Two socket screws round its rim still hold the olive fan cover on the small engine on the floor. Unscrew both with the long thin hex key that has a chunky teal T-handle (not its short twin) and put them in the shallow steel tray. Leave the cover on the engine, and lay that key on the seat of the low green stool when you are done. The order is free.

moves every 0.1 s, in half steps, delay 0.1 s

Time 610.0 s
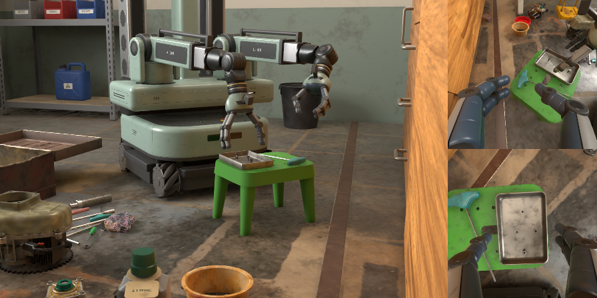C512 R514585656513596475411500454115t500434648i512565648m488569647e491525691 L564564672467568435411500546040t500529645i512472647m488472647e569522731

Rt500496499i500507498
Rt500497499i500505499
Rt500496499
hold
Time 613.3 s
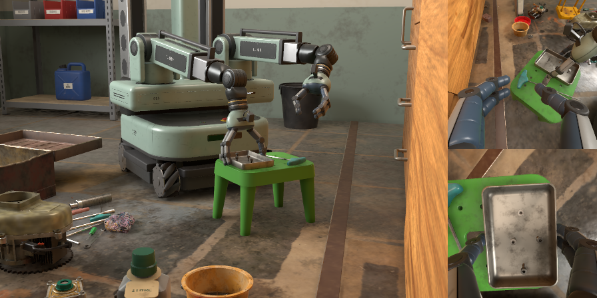C512 R515598655513596475411500454108t500434645i512560647m488560647e492535689 L564564672467568435411500546040t500529645i512472647m488472647e569522731

Rt500521503i500485502m500484502
Rt500519502
Rt500520501i500484501m500482501
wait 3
R500494500
R500490500502500499500
R499482498
R497476497
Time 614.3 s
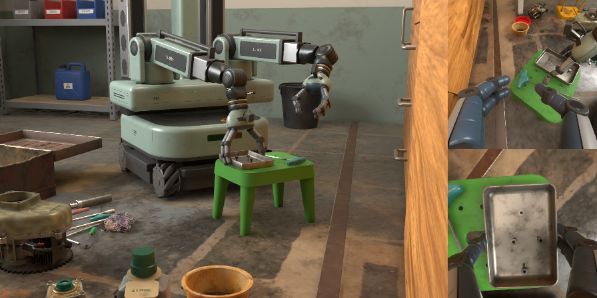C512 R515597655513596475411500454104t500437645i512559647m488559647e492534689 L564564672467568435411500546040t500529645i512472647m488472647e569522731

R494472496
R492472497
R492480497
hold
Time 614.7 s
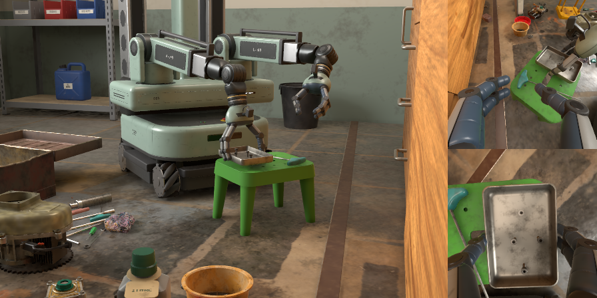C512 R514594654513596476411500454104t500437645i512559647m488559647e491531689 L564564672467568435411500546040t500529645i512472647m488472647e569522731

R497494499
hold
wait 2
R494498496
R486498491500504500500
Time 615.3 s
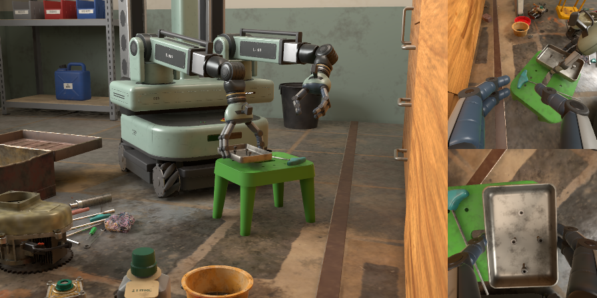C512 R514592654513596476411500454104t500437645i512559647m488559647e491530689 L564564672467568435411500546040t500529645i512472647m488472647e569522731

R469498480500508500500
R454496470500512500500
R434496457500516500500
R417496446500520500500
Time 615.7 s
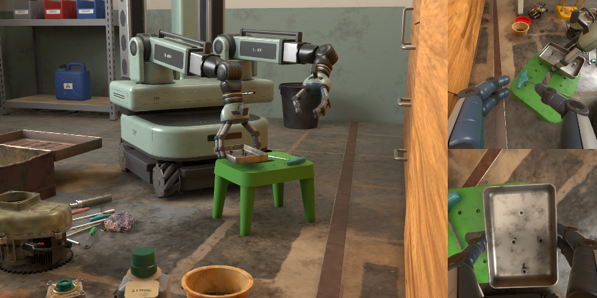C512 R508592651512596475409500458104t500437645i512559647m488559647e486530685 L564564672467568435411500546040t500529645i512472647m488472647e569522731

R407498437500524500500
R402498435498526501500
R402500435499526503500
R402502435499526503500
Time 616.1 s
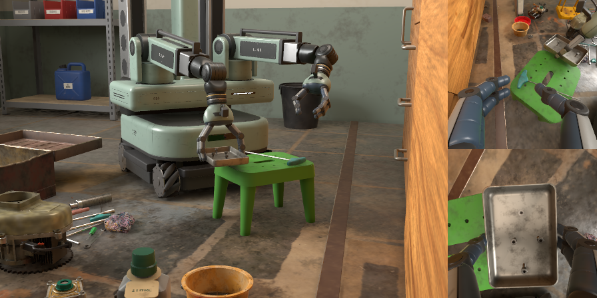C512 R496592642509596474405501468104t500437645i512559647m488559647e478530680 L564564672467568435411500546040t500529645i512472647m488472647e569522731

R404510434501526502500
R406520433500526500500
R408530434500524500500
R411540436498524501500
